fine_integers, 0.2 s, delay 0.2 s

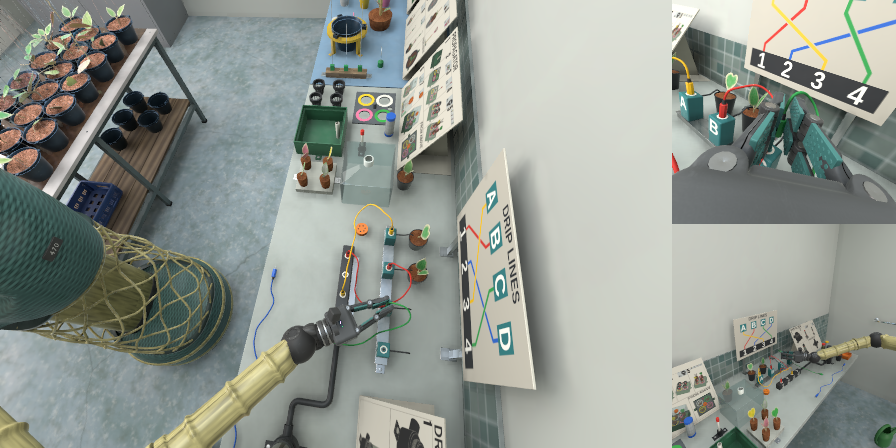R 1053 -66 137, 89 46 -1, 46 -89 -1, 11. Base. Camera 990 -211 913, -9 43 -90, 99 8 -6
105275,-6623,13691,-19644,-4684,-19444,1080,0,0,0

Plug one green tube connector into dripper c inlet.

104991,-6058,11788,-19616,-4680,-19431,43,-8,0,3
